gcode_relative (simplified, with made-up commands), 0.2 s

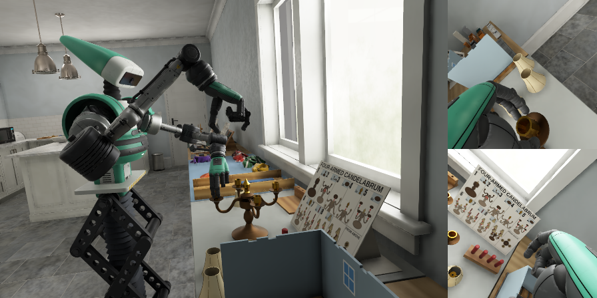R 436 -335 463, -1 0 -100, 98 18 -1, 40, tips 15 9 117, 15 85 118, 6 43 74, -10 40 66, -22 39 59. L 375 -52 197, -1 -1 -100, 5 100 -1, 35, tips 19 -22 124, 23 -73 125, 6 -71 125, -9 -40 61, -22 -39 55. Base. Camera 396 -1133 538, 2 99 -16, 100 -3 -8

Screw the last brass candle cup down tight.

T1 G91 G1 X0.0 Y0.0 Z0.0 A0.0 B0.0 C0.0 S40.6
T2 G91 G1 X-0.7 Y1.1 Z-0.2 A0.0 B0.0 C2.5 S35.9
T2 M100 (little) -0.2 -0.1 1.2
